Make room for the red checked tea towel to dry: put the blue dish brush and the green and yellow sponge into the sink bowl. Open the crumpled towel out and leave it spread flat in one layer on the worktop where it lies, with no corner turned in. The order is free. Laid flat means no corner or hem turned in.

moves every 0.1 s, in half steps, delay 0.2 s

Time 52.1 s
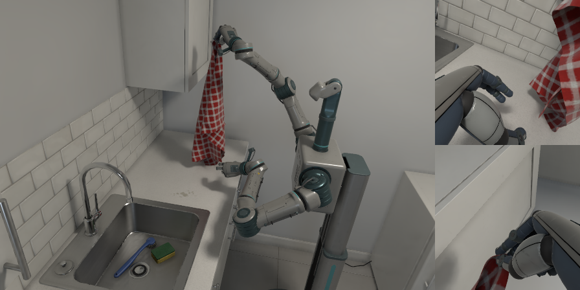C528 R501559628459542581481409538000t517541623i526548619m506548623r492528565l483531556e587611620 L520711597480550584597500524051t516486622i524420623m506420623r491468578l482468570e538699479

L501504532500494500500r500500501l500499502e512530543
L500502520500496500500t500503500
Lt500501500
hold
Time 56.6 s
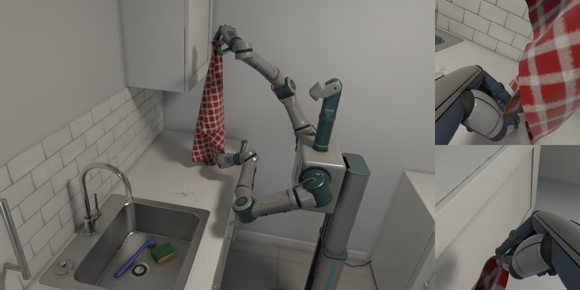C528 R501559629459542581481409538000t517541623i526548619m506548623r492528565l483531556e587611620 L511713619474550583595500530007t515465622i524444621m506441623r491469578l482468570e539703503

Lt500495500i500503499m500505500
Lt499495500i500503499m500505500
Lt500495500i500498501m500505500
Lt500493499m500506499
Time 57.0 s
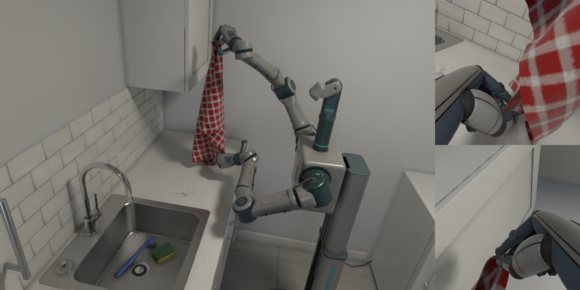C528 R501559629459542581481409538000t517541623i526548619m506548623r492528565l483531556e587611620 L511713619474550583595500530000t515460623i524444621m507446623r491469578l482468570e539703503

Lt500492499
Lt500496498i500504499m499504498
Lm499504498
Li500505499
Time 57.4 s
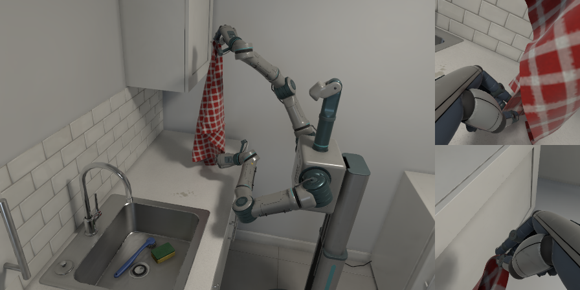C528 R501559629459542581481409538000t517541623i526548619m506548623r492528565l483531556e587611620 L511713619474550583595500530001t515460624i524441622m508447625r491469578l482468570e539703503

Li500505499
Lt500496499
Li499506498
Lt500492497i499503499m499505498
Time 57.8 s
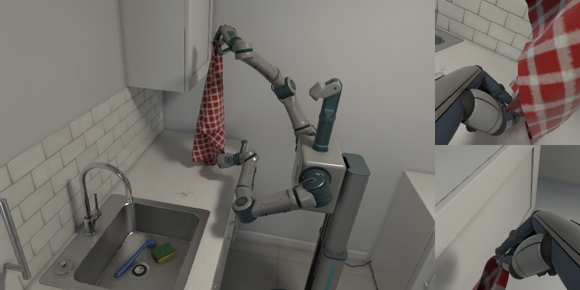C528 R501559629459542581481409538000t517541623i526548619m506548623r492528565l483531556e587611620 L511713619474550583595500530000t515461624i524446621m507448624r491469578l482468570e539703503

Lt502480491i497508497m498511494r500501497l501500498
Lt504470484i496512495m497516491r500501496l502501496
Lt505467482i496515494m498518490r500501496
Lr500501496l502501496
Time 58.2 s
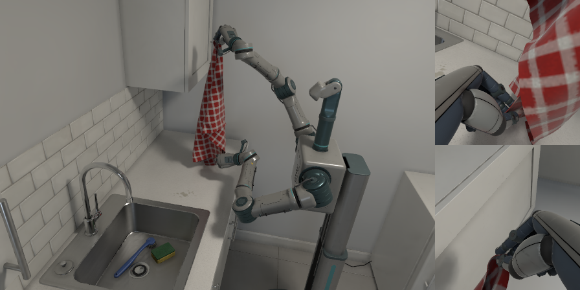C528 R501559629459542581481409538000t517541623i526548619m506548623r492528565l483531556e587611620 L511713619474550583595500530000t515460623i524447621m506449624r491469577l482468569e539703503

Lr500501496l501501496
Lr500501496l501501496
Lr500501496l501500496
Lr500501496l501500497
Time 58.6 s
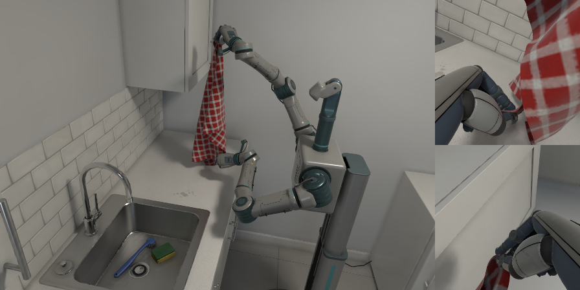C528 R501559629459542581481409538000t517541623i526548619m506548623r492528565l483531556e587611620 L511713619474550583595500530000t514460623i518449620m506449624r492470573l483469564e539703503

Lr500501496l501500497
Lr500501496
Lr500500496l500500498
Lr500500496
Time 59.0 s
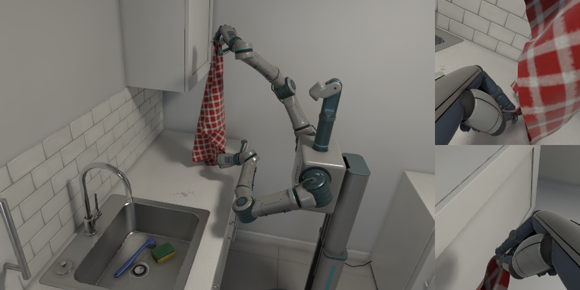C528 R501559629459542581481409538000t517541623i526548619m506548623r492528565l483531556e587611620 L511713619474550583595500530000t514460623i518449620m506450624r492471569l484470560e539703503

Ll500499499
Lr500500497
hold
hold
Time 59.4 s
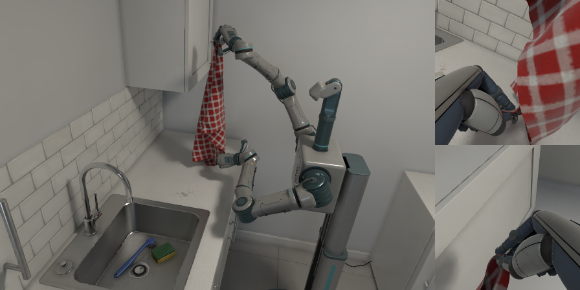C528 R501559629459542581481409538000t517541623i526548619m506548623r492528565l483531556e587611620 L511713619474550583595500530000t514460623i518449620m506450624r492472566l483469557e539703503

Lr500499498
hold
L499500498
R505500504500490500500 L487498499500504500500
R514502509500476500500 L472494499500508500500
R522502516500470500500 L463492497497510500500
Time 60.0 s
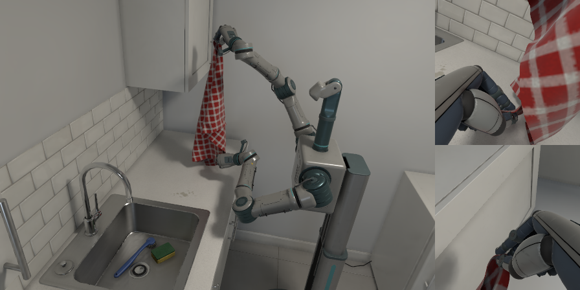C528 R501559629459542581481409538000t517541623i526548619m506548623r492528565l483531556e587611620 L511713619474550583595500530000t514460623i518449620m506450624r492471564l483469556e539703503

R523502518500466500500 L462492498497510500500
R522502516499464498500 L458492496497510500500
R521502515499466498500 L456492495497512500500
R521502515500466500500e531536556 L456492495497512500500
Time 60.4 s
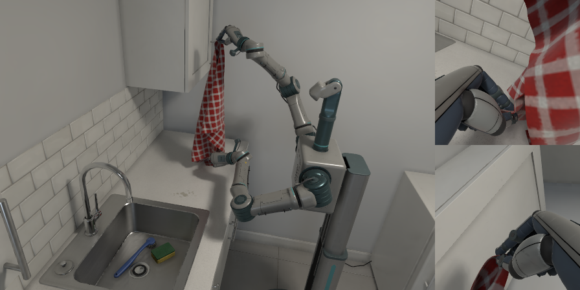C528 R504560631443542571474409533000t517542623i526548619m507548623r492528565l483531556e595613633 L504711619480551584597500524000t514460623i518449620m506450624r492471564l483469556e536699499

R522504516500464500500e529540556 L456490495497512500500
R521506522499464498500 L454486492496512501500
R519508526499466498500 L453484490494514502500
R518512531499466498500 L447476485491516504500
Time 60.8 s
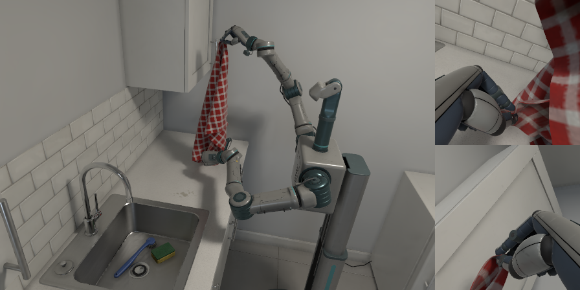C528 R508561634425543551464410524000t517542623i525548619m507549624r492528565l483531556e603620646 L493709617488553584599500514000t514460623i518449620m506449624r492471564l483469556e534693495

R516516538499468498500 L442466478489518506500e491460482
R514520549499474498500 L441456467487518509500
R508526558499482496500 L442446458485518513500
R503530562499490496500 L446438453482518516500
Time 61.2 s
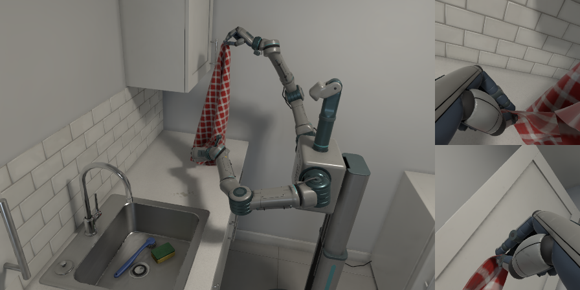C528 R512564641416544531458410515000t517542623i525548619m507549624r492528565l483531556e609630655 L482704613497559580600504501000t514460623i518449620m506449624r492471564l483469556e532685492

R500532564498496497500 L449432448480518517500
R497532564496500495500 L451430447480516520500e502454476
R497532564498500494500e505528514 L451432447481516521500e503466480
R499534566499500496500 L451432447484516522500
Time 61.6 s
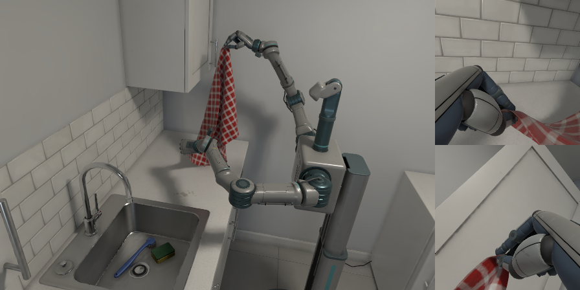C528 R512571654415547524455412513000t517542623i525548619m507549624r492528565l483531556e613639661 L470690602499570572598515487000t514460623i518449620m506450624r492471564l483469556e531671486

R495538568499502496500 L452432448485514523500
R495538568499502496500 L456426450485512526500
R494542566498504494500 L460424452485512526500e504478495
R493546565498506494500 L465422459486510528500e503480500
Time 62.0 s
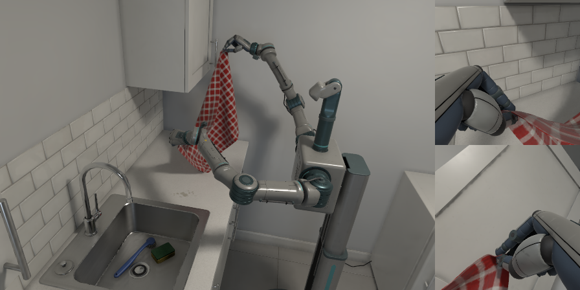C528 R512579669417550525452414514000t517542623i525548619m507549624r492528565l483531556e615645664 L459675590494578563592528473000t514460623i518449620m506450624r492471564l483469556e532664482

R491550566498508494500 L467420462488506531500e503476500
R489554563498510494500 L472414466491504532500e503474500
R488558561498510494500 L477412469491502532500e506474498
R485560561499512496500 L482412476493498535500e506472498
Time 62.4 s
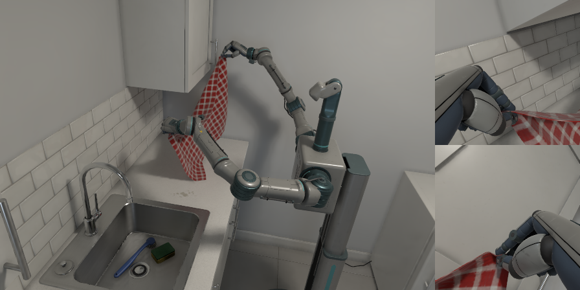C528 R510588682420554527449416517000t517542623i525548619m507549624r492528565l483531556e617650666 L452660582483581556584542464000t514460623i518449620m506450624r492471564l483469556e532659482

R485564561499514496500 L489412481496496535500e506474498
R484566559496516495500 L490410483498496534500t506467482e507474500
R481564556496516495500 L490412483499496533500e507474500
R478564554498514494500 L487420485500494530500e505478506
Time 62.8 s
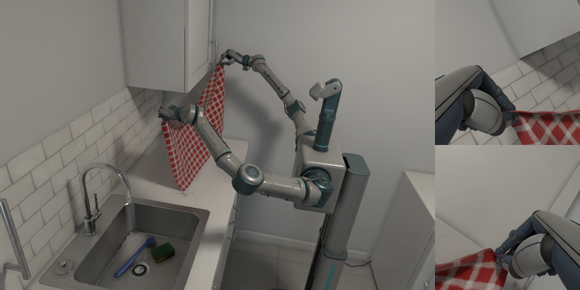C528 R507604697426557535448418524000t517542623i526548619m507549624r492528565l483531556e618655667 L447638575460577551569561462000t514461623i518450620m506450624r492471564l483469556e534653481

R476558548498512494500 L483436487500494527500
R469550535498508497500 L479464495501496519500
R465538523499504498500 L476490501501496512500
R465528513 L474508502
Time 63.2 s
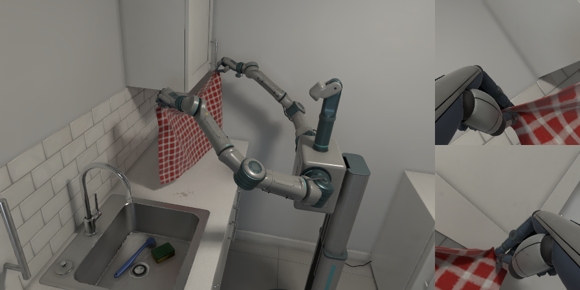C528 R502617709432561540447421531000t517542623i526549619m507549624r492528565l483531556e618658668 L443621572443566548556575463000t514461623i518450619m506450623r492471564l483469556e535648482

R469518508 L477514502
R481510504 L487510502
hold
hold
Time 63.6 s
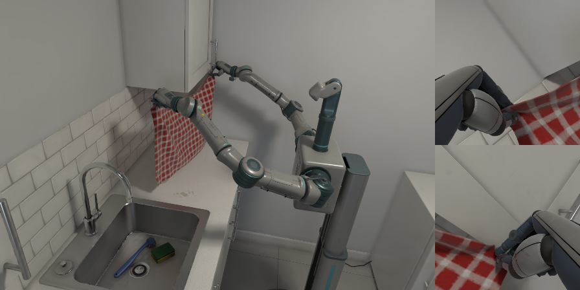C528 R495623712433562541447421532000t517542623i526549619m507549624r492528565l483531556e614656667 L438622573440565548554576464000t514461623i518450619m506450623r492471564l483469556e534648486

R502498499
hold
hold
hold
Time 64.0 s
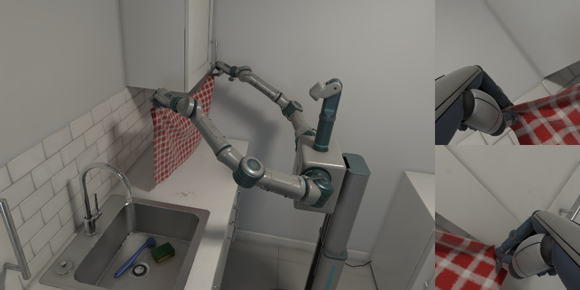C528 R495623712433561541447421531000t517542623i526549619m507549624r492528565l483531556e613656667 L438623573440564548554576464000t514461623i518450619m506450623r492471564l483469556e534648486

hold
hold
hold
hold
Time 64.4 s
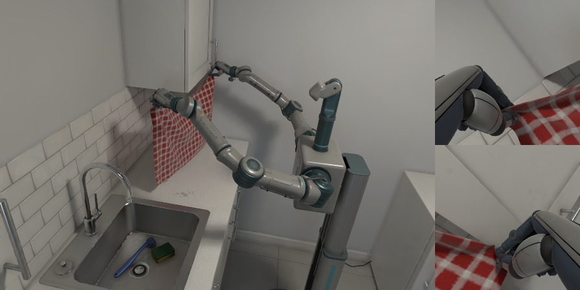C528 R494623712433562541447421531000t517542623i526549619m507549624r492528565l483531556e613656667 L437623573440565548554576464000t514461623i518450619m506450623r492471564l483469556e534648486

hold
hold
hold
hold
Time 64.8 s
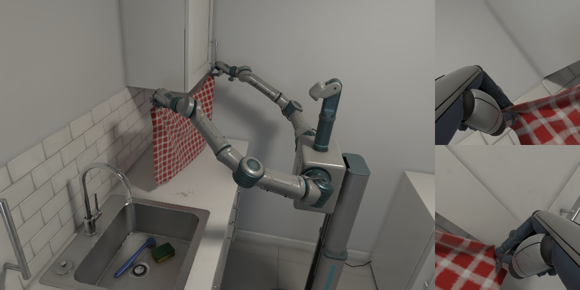C528 R494623712433562541447421531000t517542623i526549619m507549624r492528565l483531556e613656667 L437623573440565548554576464000t514461623i518450619m506450623r492471564l483469556e534648486

hold
hold
hold
hold
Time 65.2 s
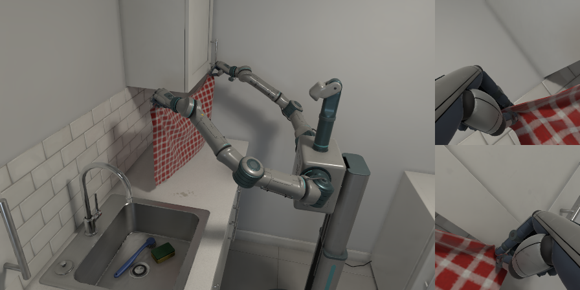C528 R494623712433562541447421531000t517542623i526549619m507549624r492528565l483531556e613656667 L437623573440564548554576464000t514461623i518450619m506450623r492471564l483469556e534648486

hold
hold
hold
hold
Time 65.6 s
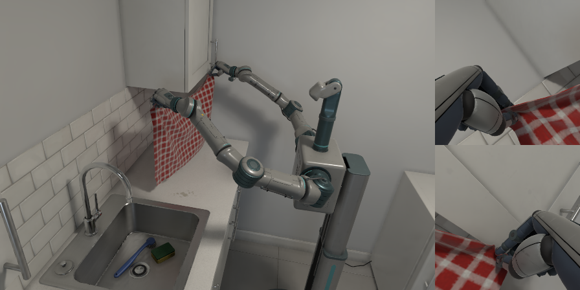C528 R494623712433562541447421531000t517542623i526549619m507549624r492528565l483531556e613656667 L437623573440564548554576464000t514461623i518450619m506450623r492471564l483469556e534648486

hold
hold
hold
hold
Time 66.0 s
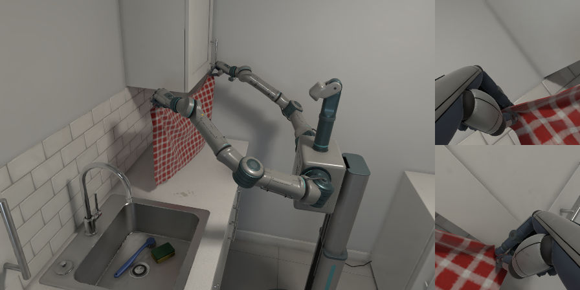C528 R494623712433562541447421531000t517542623i526549619m507549624r492528565l483531556e613656667 L437623573440564548554576464000t514461623i518450619m506450623r492471564l483469556e534648486

hold
hold
hold
hold
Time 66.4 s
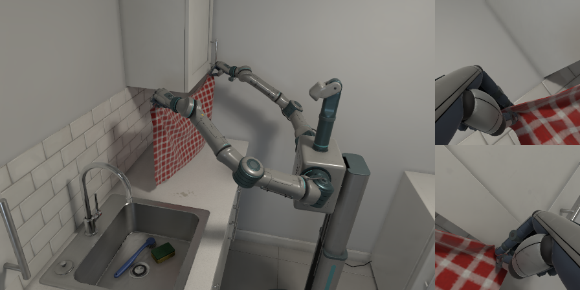C528 R494623712433562541447421531000t517542623i526549619m507549624r492528565l483531556e613656667 L437623573440564548554576464000t514461623i518450619m506450623r492471564l483469556e534648486

hold
hold
R504520499 L504522499
R509542498 L508542497500502500500
R515554497498502497500 L514556495500506497500e495532466
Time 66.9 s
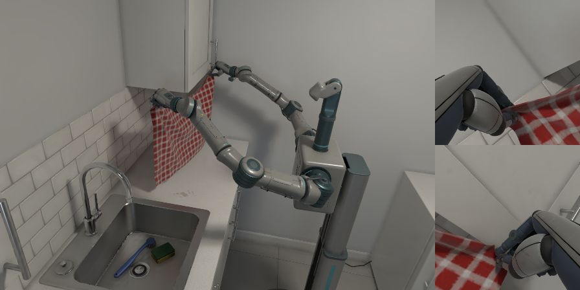C528 R494623712433562541447421531000t517542623i526549619m507549624r492528565l483531556e613656667 L437623573440564548554576464000t514461623i518450619m506450623r492471564l483469556e534648486

R521558492496504495500 L524558492499510496500e498536460
R535558487494504489500 L537560486497516492500
R545556484492506486500 L547558480496522488500
R553552484491506484500 L555558477496526488500
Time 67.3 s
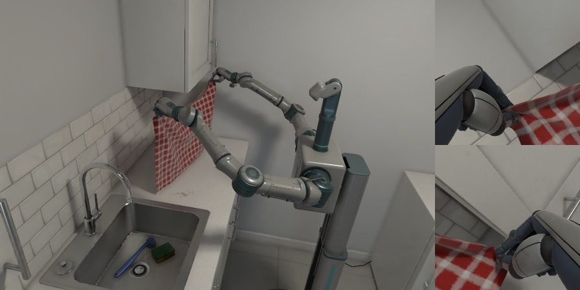C528 R497632711434563541446422533000t517542623i526549619m507549624r492528565l483531556e619662668 L440632572443565549554576463000t514461623i518450619m506450623r492471564l483469556e534654478

R553552484491506482500 L556558479495528486500
R551554482490506480500 L555558480495528486500e512540456
R551556482489508481500 L556558481495528486500e510546466
R551556485490508483500 L556558481495528486500e510542470
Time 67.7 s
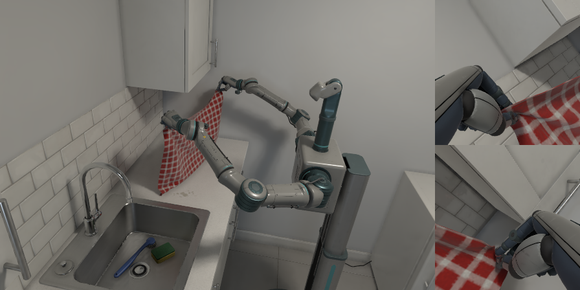C528 R509646707444573540439431540000t517542623i526549619m507549624r492528565l483531556e627670669 L453647568459571557552569451000t514461623i518450619m506450624r492471564l483469556e536661466

R551554485490506483500 L556556481493528488500
R553554484490506483500e533522491 L556556481492528486500
R553556484489506481500 L556560481492528486500
R553556484489506481500 L555558480493528488500
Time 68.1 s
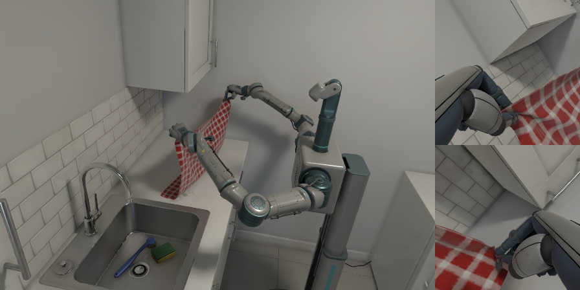C528 R521659704456582537434443548000t517542623i526549619m507549624r492528565l483531556e634677667 L465660564478577560547563438000t514460623i518450620m506450624r492471564l483469556e539669459

R551556485490508483500 L555558480492528489500
R551558485490508483500 L556558481491528487500
R550556483487506482500 L555558484491526487500e512524486
R553556484487506482500 L554560482491526487500e510526490
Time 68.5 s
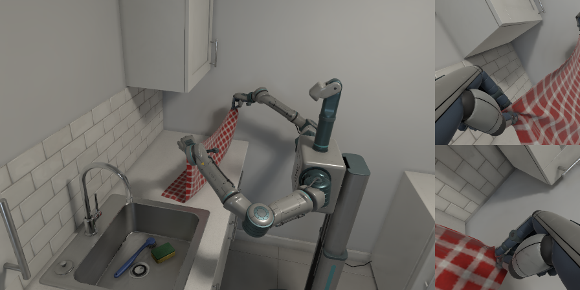C528 R533672700469590532430456556000t517542623i526549619m507549624r492528565l483531556e642683665 L479673560497581558539555426000t514460623i518450620m506450624r492471564l483469556e543675453

R551554485488506484500 L554558482489526488500e512522489
R551554485490506483500 L554558482490526490500
R553556484489506481500 L555560484490526490500
R553556484487506482500 L555560484489526488500
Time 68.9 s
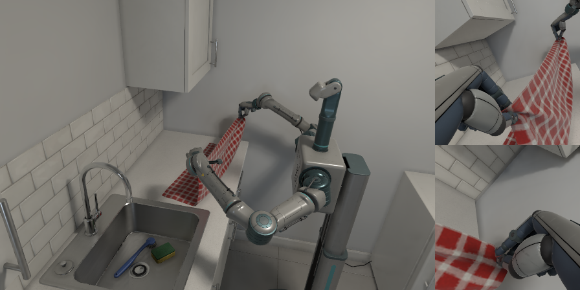C528 R544683696480594526428468562000t517542623i526549619m507549624r492528565l483531556e648688661 L490685556513584552530547417000t514460623i518450620m506450624r492471564l483469556e546680450

R551556485488506484500 L555558484487526489500
R551558485488506484500 L554558482488524491500
R551558485487504482500 L554558482488524491500
R551556485485504483500 L557560483487524492500e504516499
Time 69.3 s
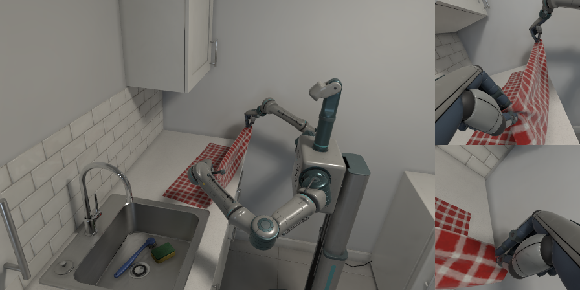C528 R557697692495598518428484568000t517543623i526549619m507549624r492528565l483531556e656692656 L505700552531586540515537408000t514460623i518449620m506450624r492471564l483469556e548683448

R551556485487506485500 L557560486487524492500e502518503
R553556484488506484500 L557558486487524492500e503512500
R554558485488506484500 L557558486487524492500e503512500
R551556488487506485500 L554558485485522493500e501514504
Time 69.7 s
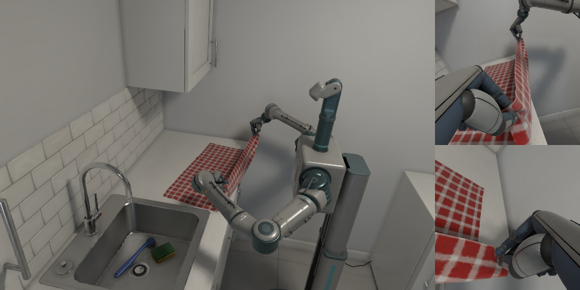C528 R569709688507599508430499571000t517543622i526549619m507549624r492528565l483531556e663694650 L518713548542587526500528404000t514460623i518449620m506450624r492471564l483469556e549686447

R547552486488504487500 L552554486486522495500
R541544488489504488500 L543546488489518496500
R533536491492502489500e514506482 L536538491492514496500
R525528494494502492500 L528530491493512498500
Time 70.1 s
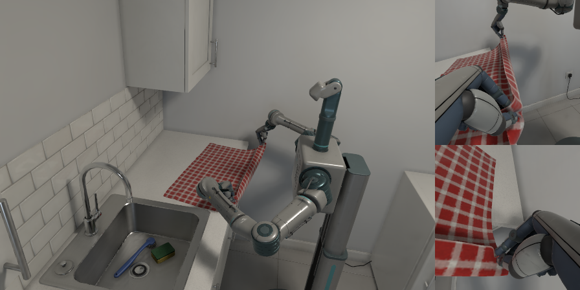C528 R581722685518598499433513573000t517543622i526549619m507549624r492528565l483531556e669695644 L530725544549587509484519403000t514460623i518449620m506450624r492471564l483469556e550689447

R521522495495502494500 L522524493494510499500
R512514496 L512512496
R503504498499500498500 L504504499497502500500
R500500500
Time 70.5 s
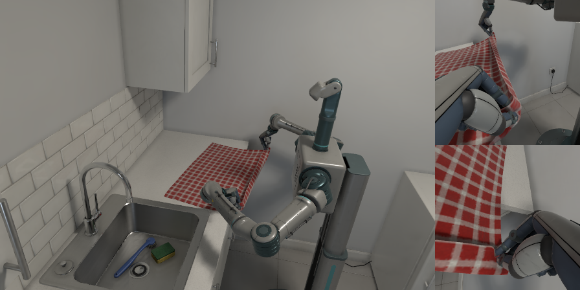C528 R587728683524597493436521574000t517543622i526549619m507549624r492528565l483531556e672696640 L537732542551586500476514404000t514460623i518449620m506450624r492471564l483469556e550690448

L498498501500500500500
hold
L499500498
hold
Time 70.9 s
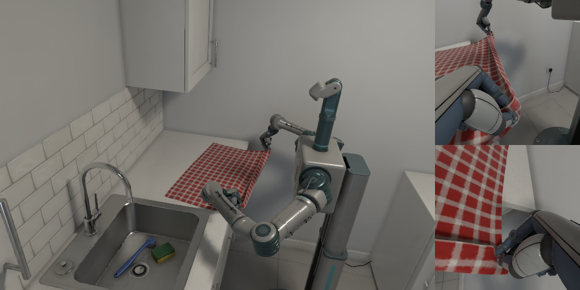C528 R588729683525597493436522574000t517543622i526549619m507549624r492528565l483531556e672696640 L537733542552586499475514404000t514460623i518449620m506450624r492471564l483469556e550690448

hold
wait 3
R498502501 L503500500501500502500
R494514502502506499500 L506510501503498510500
R488526501504510499500 L509520498505496521500
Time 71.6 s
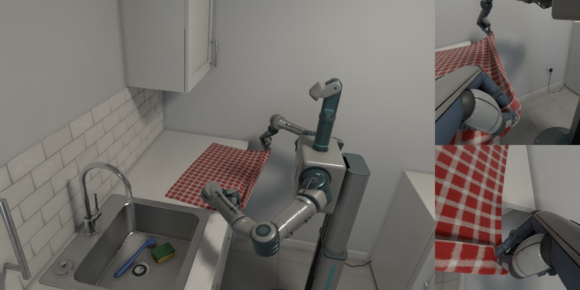C528 R588729683525597493436522574000t517543622i526549619m507549624r492528565l483531556e672696640 L537733541552586499475514404000t514460623i518449620m506450624r492471564l483469556e550690448

R486532501504512499500 L512524499506496525500
R486534501504514499500 L513526501507496527500
R487536502507514500500e490504510 L513528501507496527500e529508476
R486536501507512500500e488502511 L514528499507496527500
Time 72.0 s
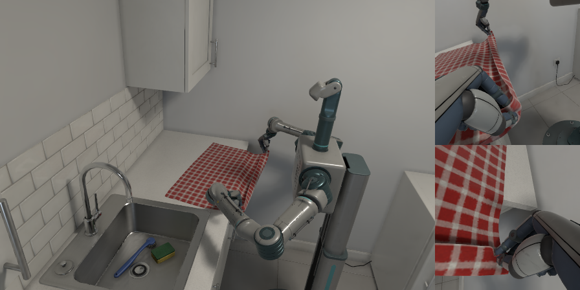C528 R585734683525597493441521578000t517543622i526549619m507549624r492528565l483531556e671695642 L539737541540592503475513404000t514460623i518449620m506450624r492471564l483469556e553690444

R486532501506512498500e485500516 L512526499507496527500
R487530502506512498500 L512524499508496524500
R491518502 L507514500505498514500
hold
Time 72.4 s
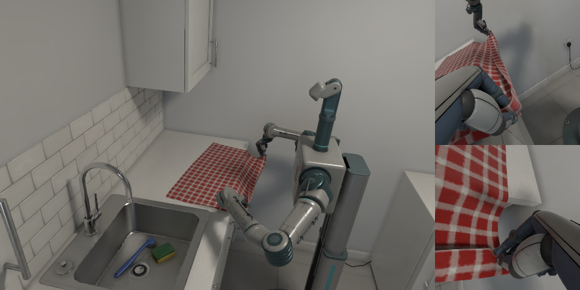C528 R582742683526596495450518584000t517543622i526549619m507549624r492528565l483531556e668695645 L541743542520598508475513404000t514460623i518450620m506450624r492471564l483469556e560691439

hold
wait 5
Lt505475487i503508497m499509494r500500501l500500502
Lt502499497i504493502m501489500r500501505l500499505
Lt501523500i503471504m501469501r499499510l500500509
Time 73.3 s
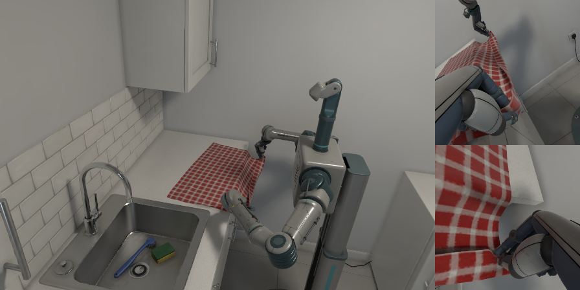C528 R581744683526596496452517586000t517543622i526549619m507549624r492528565l483531556e667695646 L541745542514598511475514404000t514460623i518450620m506450624r492471564l483469556e562691437

Lt500531500i503467503m501469501r499499507l499499512
Lt500530500i501474501m500480499r499499505
Lt500514499m500490498r500499503
Li500497499r500499503
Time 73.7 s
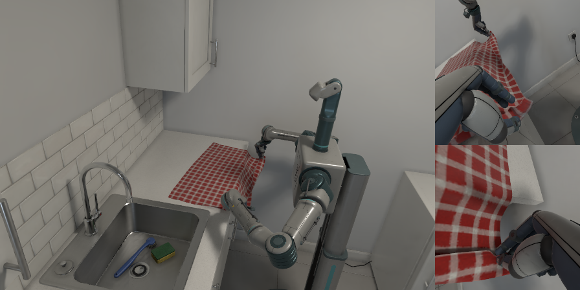C528 R581744683526596496452517586000t517543622i526549619m507549624r492528565l483531556e667695646 L541745542514598511475514404036t515476623i523426624m507425625r492471573l482469565e562691437

Ll501499502
hold
Lr500499501
hold
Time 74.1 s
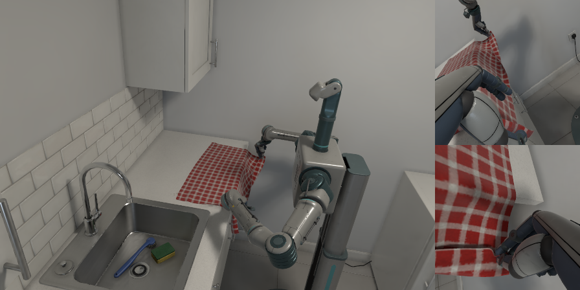C528 R581744683526596496452517586000t517543622i526549619m507549624r492528565l483531556e667695646 L541745542514598511475514404060t515490622i524415623m507415623r492469577l481468570e562691437

hold
L500484497500496503500
L501464494501492504500
L501438494500490507500
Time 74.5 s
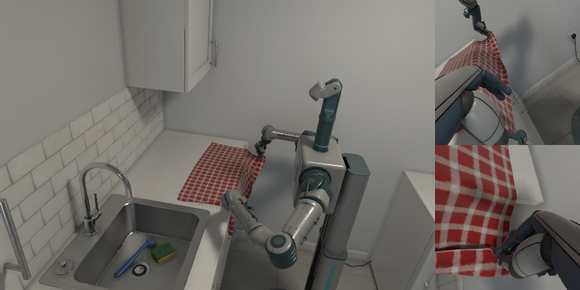C528 R581744683526596496452517586000t517543622i526549619m507549624r492528565l483531556e667695646 L541745542514598511475514404060t515490622i524415623m507415623r492468578l482468570e562691437

L500418493503486510500
L486418505503480510500
L468430524502476509500e486486508
L448456544499476506500e460508530
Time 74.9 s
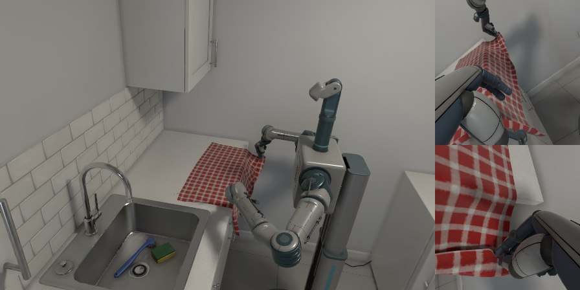C528 R581744683526596496452517586000t517543622i526549619m507549624r492528565l483531556e667695646 L541732541507599512482514403060t515490622i524415623m507415623r492468578l482468570e565684433

R498502501 L432486560501476502500e444522549
L428502568500478500500
L428506568500478500500
L430506567501478502500
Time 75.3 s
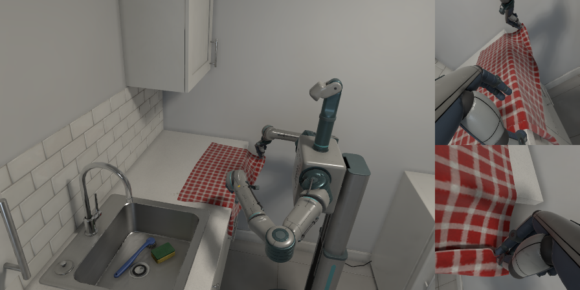C528 R581744683526596496452517586000t517543622i526549619m507549624r492528565l483531556e667695646 L530722549501599514500514401060t515490622i524415623m507415623r492468578l482468570e558685439

L429506569501478502500e451514568
L428506571500478500500e455514570
L428508568500478500500e461508571
L428508568500478503500e465504573
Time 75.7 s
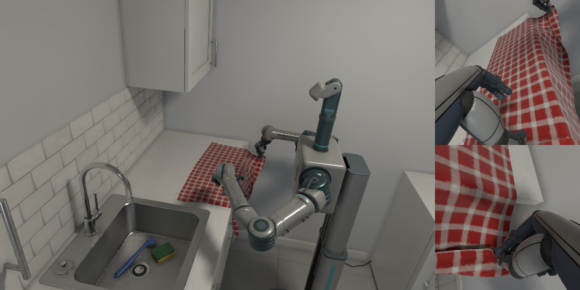C528 R581744683526596496452517586000t517543622i526549619m507549624r492528565l483531556e667695646 L514723564499599513516513402060t515490622i524415623m507415623r492468578l482468570e545687453

L428510568500478503500e469504575
L437524559501480502500e479510565
L448542548501484502500e489518553
L469550528501490502500
